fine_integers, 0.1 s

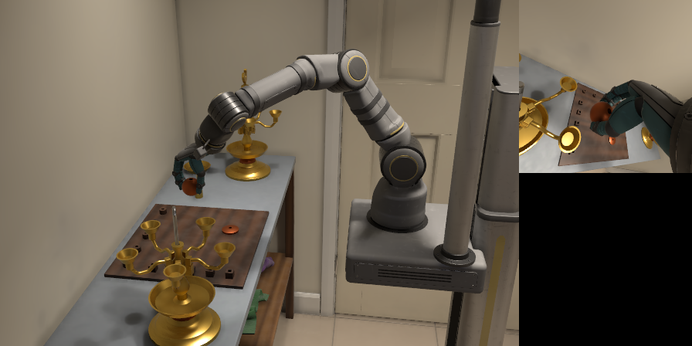R 516 220 297, 0 0 -100, 89 -46 1, 32, tips 13 17 104, 20 61 105, 5 62 105. Base. Camera 146 1336 857, 17 -89 -42, -98 -18 -2
51621,22038,29670,26811,16272,27,3223,1272,1701,10411,1988,6139,10519,546,6230,10517,0,0,0

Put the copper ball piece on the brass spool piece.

51238,27606,33616,25253,18689,125,1768,1389,3451,10007,1898,5260,10334,518,5369,10287,-20,5,0
